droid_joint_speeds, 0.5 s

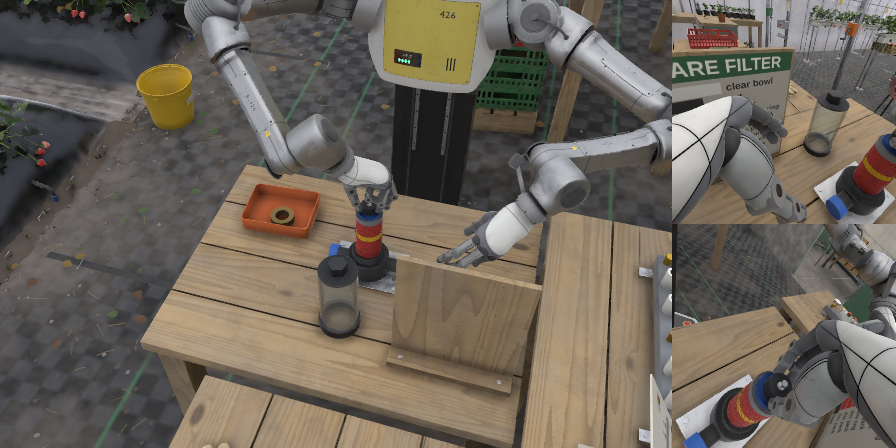R joints 105 47 -118 92 -19 48 87, 551 -26 211, 0 -1 -100, -43 90 -1, 23, tips 15 30 134, 26 71 135, 6 69 135, -11 47 60. L joints 42 69 -44 123 75 -41 58, 603 170 202, -16 -62 -76, -97 26 0, 85, tips 10 0 134, 25 -101 136, 7 -101 135, -11 -44 71. Torso joints 718. Base. Camera 1483 215 1186, -65 -22 -73, -30 95 -2

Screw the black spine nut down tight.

[0.10, 0.11, -0.13, 0.26, 0.01, -0.51, 0.45, 0.92, 0.000, -0.004, 0.002, 0.000, 0.000, 0.000, 0.001, 0.002, 0.002, 0.000, 0.000, 0.000, 0.00, 0.00, 0.00, 0.00, 0.00, 0.00, 0.00, 0.18, 0.000, 0.000, 0.000, 0.000, 0.000, 0.000, 0.000, 0.000, 0.000, 0.000, 0.000, 0.000, 0.000, 0.000, 0.000, 0.000]
